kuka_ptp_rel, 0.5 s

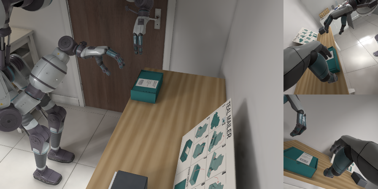R joints 27 14 -49 135 -46 -78 48, 557 24 990, 65 -3 -76, 76 -8 65, 81, tips 21 7 154, 30 109 155, 6 109 155. L joints 128 66 -122 109 -58 46 125, 616 270 999, 1 1 -100, -18 98 1, 79, tips 21 -8 153, 30 -108 155, 6 -108 155. Torso joints 497. Base. Camera 938 -922 1593, -19 77 -60, 97 25 2

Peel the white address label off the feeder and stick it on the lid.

END
